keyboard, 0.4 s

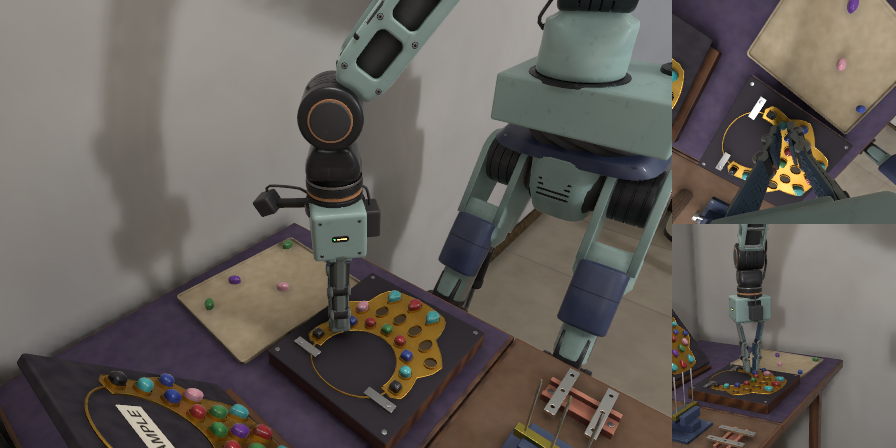R -9 439 465, 0 100 0, -11 0 99, 12. Base. Camera 494, -2 54 84, 100 3 0

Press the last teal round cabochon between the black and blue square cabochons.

> f9 x5
